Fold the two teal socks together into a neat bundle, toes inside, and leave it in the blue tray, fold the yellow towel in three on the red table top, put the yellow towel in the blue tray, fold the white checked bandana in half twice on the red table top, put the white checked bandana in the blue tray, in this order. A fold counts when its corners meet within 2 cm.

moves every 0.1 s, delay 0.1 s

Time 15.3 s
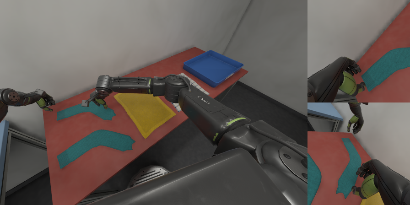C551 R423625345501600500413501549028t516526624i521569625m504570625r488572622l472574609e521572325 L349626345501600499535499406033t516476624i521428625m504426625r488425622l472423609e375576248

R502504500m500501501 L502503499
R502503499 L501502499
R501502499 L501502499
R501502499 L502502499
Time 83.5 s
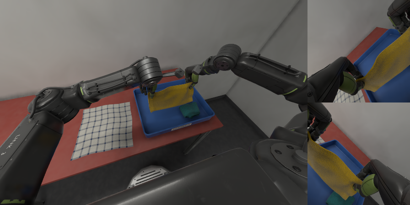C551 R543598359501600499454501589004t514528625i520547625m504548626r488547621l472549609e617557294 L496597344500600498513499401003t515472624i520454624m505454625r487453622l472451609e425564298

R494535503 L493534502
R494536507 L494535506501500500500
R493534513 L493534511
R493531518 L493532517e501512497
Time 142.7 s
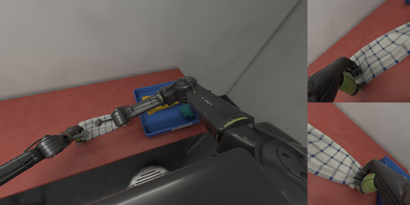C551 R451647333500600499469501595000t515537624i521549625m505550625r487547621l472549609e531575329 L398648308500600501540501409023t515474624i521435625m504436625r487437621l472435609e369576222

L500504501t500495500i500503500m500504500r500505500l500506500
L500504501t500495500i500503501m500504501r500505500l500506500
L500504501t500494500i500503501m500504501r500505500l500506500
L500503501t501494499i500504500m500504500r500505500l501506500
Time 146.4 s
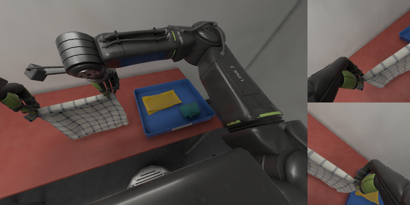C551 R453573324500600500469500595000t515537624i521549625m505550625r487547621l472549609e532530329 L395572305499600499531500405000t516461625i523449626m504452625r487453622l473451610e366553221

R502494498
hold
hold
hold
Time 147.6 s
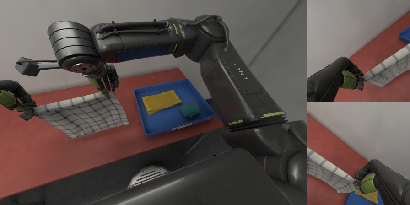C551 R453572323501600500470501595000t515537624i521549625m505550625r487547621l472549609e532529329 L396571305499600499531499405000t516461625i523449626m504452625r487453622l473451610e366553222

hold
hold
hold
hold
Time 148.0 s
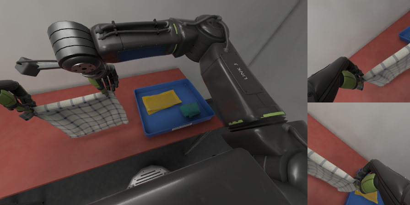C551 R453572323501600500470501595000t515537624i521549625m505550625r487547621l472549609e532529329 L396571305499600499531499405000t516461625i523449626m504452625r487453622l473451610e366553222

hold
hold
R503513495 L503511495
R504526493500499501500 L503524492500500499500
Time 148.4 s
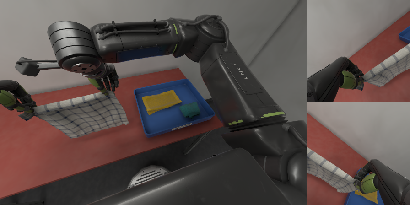C551 R453574323501600500470501595000t515537624i521549625m505550625r487547621l472549609e532530329 L396573304499600499531499405000t516461625i523449626m504452625r487453622l473451610e366553220

R502533497 L501532496
R500533505 L499532505
R496530517 L496529517
R493524527 L493523526
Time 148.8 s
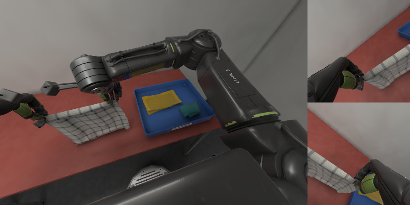C551 R452588326500600500469500595000t515537624i521549625m505550625r487547621l472549609e532539332 L395587307501600499531499405000t516461625i523449626m504452625r487453622l473451610e366556218

R492519531e501511502 L491519530
R491516532e499508501 L491516531
R491515532e496509500 L491515531
R491516531 L491516531
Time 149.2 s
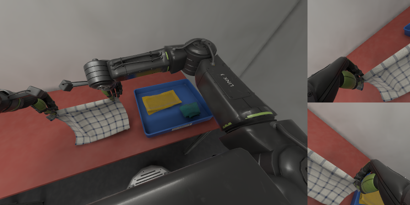C551 R448597339500600499469501595000t515537624i521549625m505550625r487547621l472549609e532544331 L390596320501600499531499405000t516461625i523449626m504452625r487453622l473451610e367561228

R491517530 L491517531e504510524
R491517530 L491517530
R492518530 L491519530
R492520530 L492521529
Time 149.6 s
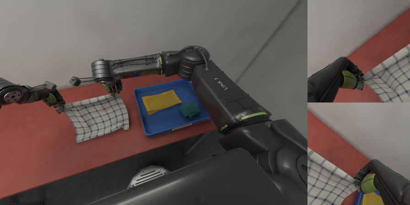C551 R443605353500600499469501595000t515537624i521549625m505550625r487547621l472549609e529549331 L386604334501600499531498405000t516461625i523449626m504452625r487453622l473451610e369566238

R491520530 L492520529
R491520529 L491519529
R492520529e482513494 L492520528
R492521529 L492521528
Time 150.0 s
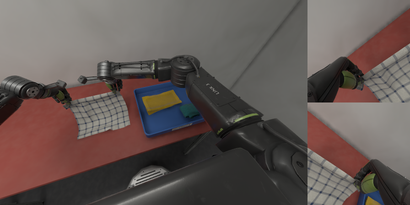C551 R439615366501600499469501595000t515537624i521549625m505550625r487547621l472549609e523556329 L382614347501600499531498405000t516461625i523449626m504452625r487453622l473451610e373571249

R491520528e477520489 L492522527
R491520526e474522486 L492521526
R494518522 L494518522
R496514516 L496513516
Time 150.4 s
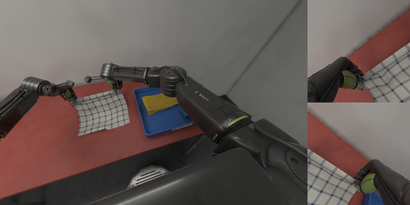C551 R435624378501600499468502595000t515537624i521549625m505550625r487547621l472549609e514563324 L378624359501600498531498405000t516461625i523449626m504452625r487453622l473451610e379575259

R498506508 L498505508
hold
hold
L502498499
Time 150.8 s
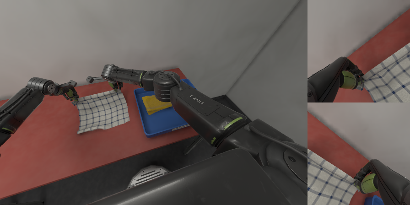C551 R434626380500600499469501595000t515537624i521549625m505550625r487547621l472549609e511565322 L377625361501600499531499405000t516461625i523449626m504452625r487453622l473451610e381575261

hold
hold
hold
R502498498
hold
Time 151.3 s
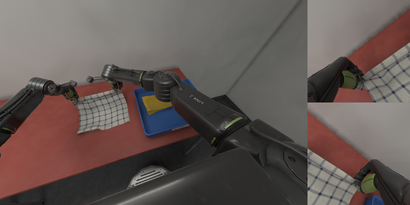C551 R434626380500600499468501595000t515537624i521549625m505550625r487547621l472549609e511565322 L377625361501600499531499405000t516461625i523449626m504452625r487453622l473451610e381575261

hold
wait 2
B503500500
R502499498 B513500500
B523500500
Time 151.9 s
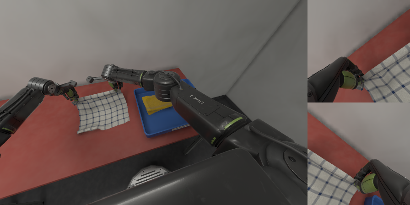C551 R434626381500600499469501595000t515537624i521549625m505550625r487547621l472549609e510565324 L377625362500600499531499405000t516461625i523449626m504452625r487453622l473451610e380576263

B528500500
B524501500
B513501500
hold
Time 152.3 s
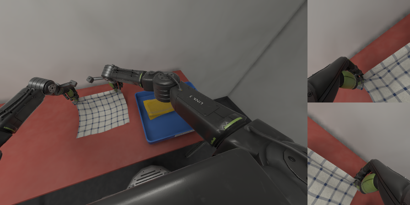C552 R435628379500600498469502595000t515537624i521549625m505550625r487547621l472549609e511565320 L378627361501600498531498405000t516461625i523449626m504452625r487453622l473451610e381575259

hold
hold
hold
hold
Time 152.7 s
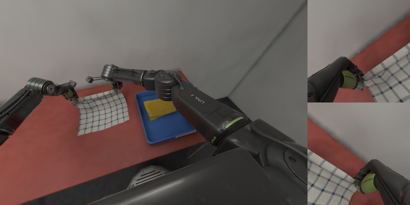C551 R434625380500600500468500595000t515537624i521549625m505550625r487547621l472549609e511565324 L377624362500600500531500405000t516461625i523449626m504452625r487453622l473451610e380576262

hold
hold
hold
hold
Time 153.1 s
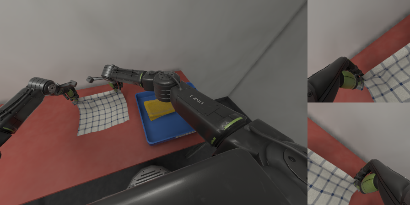C551 R435627380500600499469501595000t515537624i521549625m505550625r487547621l472549609e511565321 L378626361501600499531499405000t516461625i523449626m504452625r487453622l473451610e381575260

hold
hold
hold
hold
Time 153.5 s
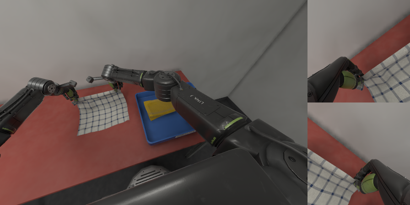C551 R434626380500600499469501595000t515537624i521549625m505550625r487547621l472549609e511565322 L377625361501600499531499405000t516461625i523449626m504452625r487453622l473451610e381575261

hold
hold
hold
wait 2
R508496487 L508495488
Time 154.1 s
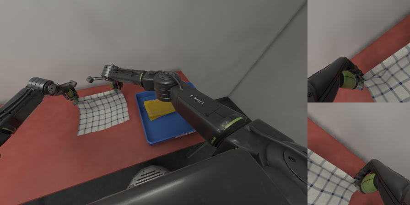C551 R434626380500600499469501595000t515537624i521549625m505550625r487547621l472549609e511565322 L377625361501600499531499405000t516461625i523449626m504452625r487453622l473451610e381575261

R514493475 L514492475
R518495470500501500500 L516494468
R518500468 L517499468
R516506468e518501507 L515506469
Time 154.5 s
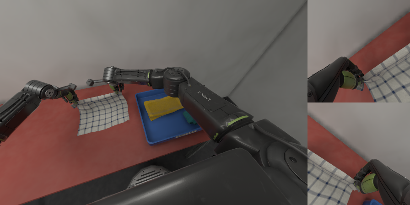C551 R440625370500600500469500595000t515537624i521549625m505550625r487547621l472549609e524564328 L382624351500600500531500405000t516461625i523449626m504452625r487453622l473451610e375576250

R515512470 L514512470
R513518473 L512517473
R511521475 L510520475
R509520480 L508520479
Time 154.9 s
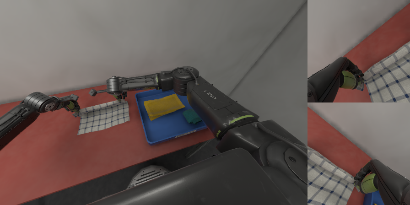C551 R445631358500600500469500595000t515537624i521549625m505550625r487547621l472549609e530567330 L388630339500600500531499405000t516461625i523449626m504452625r487453622l473451610e373577240

R507518484 L506517484
R504510491 L504510492
R502503497 L502502497
hold
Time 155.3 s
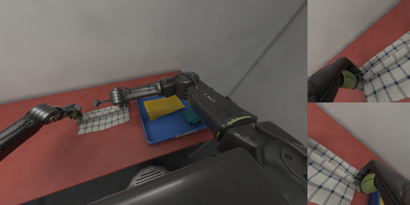C551 R447637353500600500469500595000t515537624i521549625m505550625r487547621l472549609e531570329 L390636334501600499531499405000t516461625i523449626m504452625r487453622l473451610e372579237

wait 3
R501498500
hold
hold
R502499500
hold
hold
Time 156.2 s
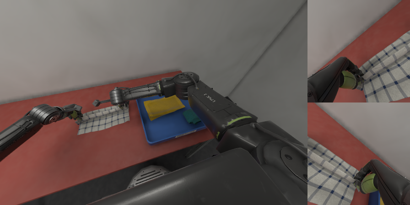C551 R447637353500600499469501595000t515537624i521549625m505550625r487547621l472549609e531570329 L390636334501600499531499405000t516461625i523449626m504452625r487453622l473451610e372579237

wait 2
R503506492 L503506494500501501500
R505513484 L504513489e499500494
R506516483 L504516488
R505514487e498506498 L504514489
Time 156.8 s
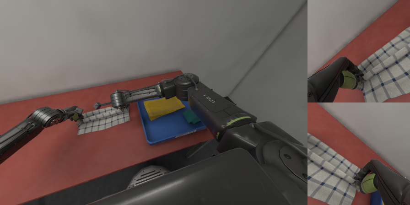C551 R448641349500600499469501595000t515537624i521549625m505550625r487547621l472549609e532573328 L390640331500600499530499405000t516461625i523449626m504452625r487453622l473451610e372579235

R503509492 L504509493
hold
hold
hold
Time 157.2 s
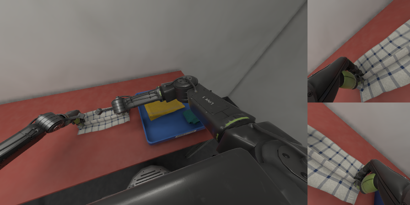C551 R449645346500600499469500595000t515537624i521549625m505550625r487547621l472549609e531574328 L391644329500600499530499405000t516461625i523449626m504452625r487453622l473451610e372580234

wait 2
R502498498t502517494i499492497m499497498r500503501l499503501 L502499498t501481492i497509496m500503498r500497500l499498500
R502498497t501501499i500507501m499510501r499515502l497512502 L502499496t500498497i498494500m499489500r499488501l497486502
R502499496t500483501i500521502m499520501r498525502l498524501 L502498495t499517500i499481501m499474502r498473501l498473501
R503499496t500476501i500525501m500524501r500530500l500525500 L502498496t499525500i499478500m500471501r499472500l501472499
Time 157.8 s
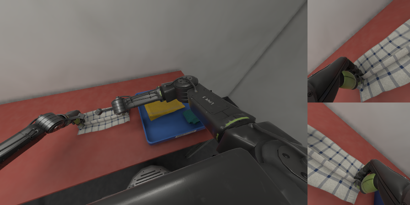C551 R449644346500600500469500595001t515539623i521553626m504555625r487556623l470556611e532574328 L391644328500600499530499405000t516460624i521445626m504446625r487446622l471443611e372580233

R503499495t500478500i500518499m500516499r501519499l502518499 L502498496t499524500i500480499m500481499r501482499l502482498
R502499496i500512498m500511499r502509498l501510499 L503498496t500513500i500488499m501491499r502491499l502491498
R502499496t500496500l502506499 L502498496t500504500m500497499
R502498496 L502498496
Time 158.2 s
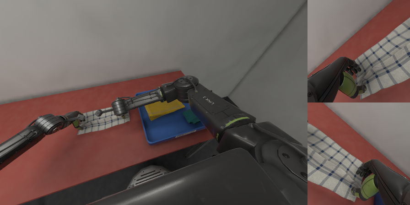C551 R450645344500600500469500595047t515515624i521577625m504577625r487579622l471579610e532574328 L392644327500600499530499405049t515486624i521422626m504421625r487421622l472419609e372579232

R502498495 L503498496
R502499495 L503499496
R502499496499500499500 L502499496
R502497497 L502497496
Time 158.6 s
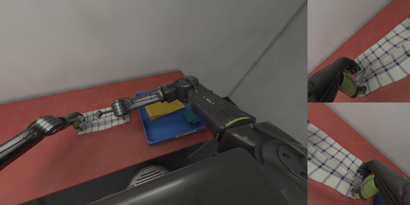C551 R450644343500600499469501595050t515514625i521579625m504579625r488579621l473582609e532574329 L392644325500600499530499405050t515486625i521421626m504421625r488420622l473418609e371579231

R502488497500500500500 L502488497
R502479497 L502479497
R502477498 L502477498
R501481499 L502481499
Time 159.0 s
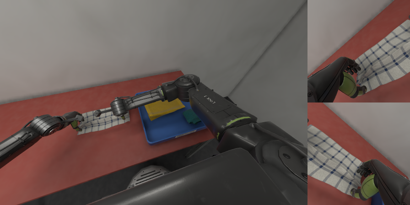C551 R450639342501600499469501595050t515514625i521579625m504579625r488579621l473582609e533571330 L393638324500600499530499405050t515486625i521421626m504421625r488420622l473418609e370576230

R501489499 L501489499
hold
L501498500
hold
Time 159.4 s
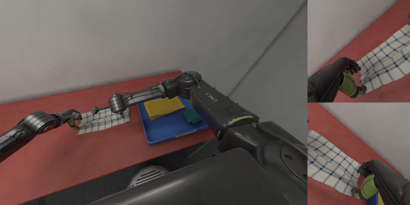C551 R450635341501600499469501595050t515514625i521579625m504579625r488579621l473582609e533570330 L393634324500600499530499405050t515486625i521421626m504421625r488420622l473418609e370575230

hold
hold
R488500499e487498497 L489499496501502500500
R474501499e472501492 L476499494501505500500
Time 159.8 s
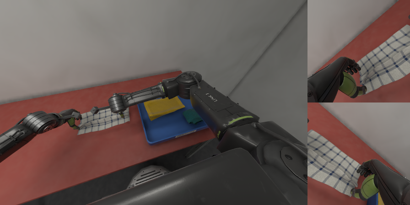C551 R448635341501600499469501595050t515514625i521579625m504579625r488579621l473582609e531570329 L391634323500600500529500404050t515486625i521421626m504421625r488420622l473418609e369574228

R466501498501500501500e466503489 L468499492500506500500
R465501498e468509486 L468499492500507499500
R466503499e468519481 L472498493500506500500
R469507501e470522478 L478497494500504500500
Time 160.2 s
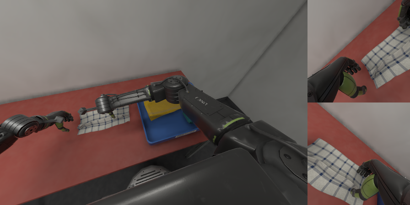C551 R433637341500600499469501595050t515514625i521579625m504579625r488579621l473582609e518574323 L377634321500600500520500402050t515486625i521421626m504421625r488420622l473418609e368569223

R476516504e473518479 L489498496500503500500
R483522506
R491522508
R497516509
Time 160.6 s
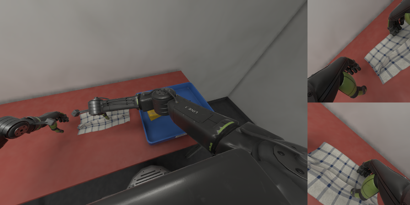C551 R424645344500600499469501595050t515514625i521579625m504579625r488579621l473582609e509580316 L374634320500600500517500401050t515486625i521421626m504421625r488420622l473418609e368568221

R500509506
hold
hold
hold
hold
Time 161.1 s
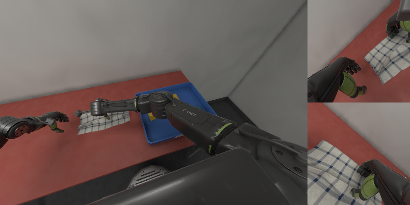C551 R424648345500600499469501595050t515514625i521579625m504579625r488579621l473582609e508581315 L374634320500600500517500401050t515486625i521421626m504421625r488420622l473418609e368568221

hold
R502499499
R502501499
R501502499
R501501499
R501501499
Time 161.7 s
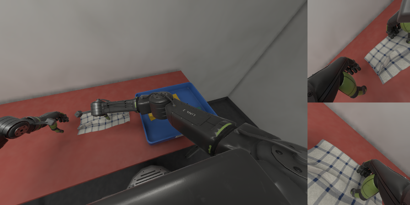C551 R424649345500600499469501595050t515514625i521579625m504579625r488579621l473582609e507582314 L374634320500600500517500401050t515486625i521421626m504421625r488420622l473418609e368568221

R502502499
R502502499
hold
Rm501500500 L501499500
Rt501500499
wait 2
Rt500501500m500501501
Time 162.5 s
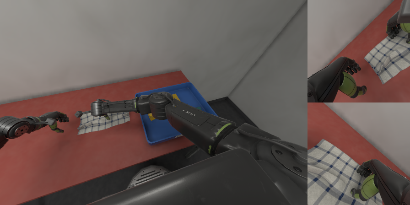C551 R424649345500600500469500595050t515514624i521579625m504579625r488579621l473582609e507582314 L374634320500600500517500401050t515486625i521421626m504421625r488420622l473418609e368568222

hold
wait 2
Rt500488501i500512501m500515501r500513500l500511498
R502501498t501475500i500520501m500528500r500522500l500519495
R503502497t501472497i500519500m500531498
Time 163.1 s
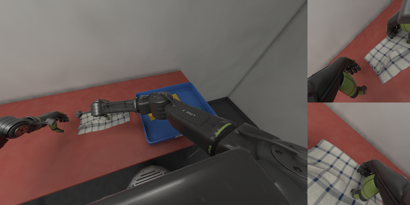C551 R424649345500600500469500595072t515503625i521590627m504590626r488592622l472592608e507582314 L374634320500600500517500401050t515486625i521421626m504421625r488420622l473418609e368568222

R503502497t500484498i500513499m500525497
R503501497t500499500i500504499m500514497r500503500
R503500497t499505502i500502500m500501500
R503500497m500490502
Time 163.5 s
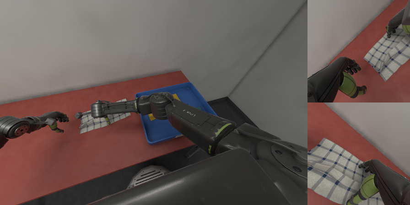C551 R424649344500600500469500595096t515490624i521603625m504614623r488602622l472600604e508582314 L374634320500600500517500401050t515486625i521421626m504421625r488420622l473418609e368568222

R503501496t500507502i499494501r500495500l500497502
R503501496t500514503i499489502m500490502
R502501496t500521503i499486502m500491502
R502502496t500516502i500490501r500498500
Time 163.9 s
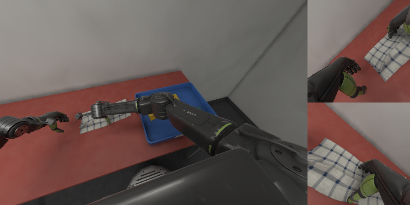C551 R424649343500600500469500595084t515500626i520595627m504603625r488597622l472597606e508583315 L374634320500600500517500401050t515486625i521421626m504421625r488420622l473418609e368568222

R502503496t500508501i500495500r500498500l500499501
R503503497t501500500i500500499m500498500r500497500l500498501
R503502497t501496500i500502500l500497501
R503502496t501494499i500503500r500498500
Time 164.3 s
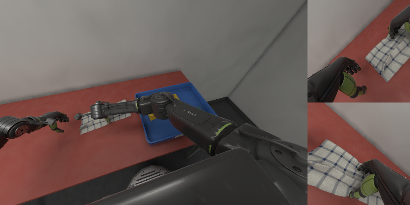C551 R425649342500600499469500595075t515505627i520591626m504600626r488594622l473595607e509583315 L374634320500600500517500401050t515486625i521421626m504421625r488420622l473418609e368568222

R503501495t500494499
R503501495t500495499i500502499m500499500
R503501496t500495499
R502501497i500502499m500499500
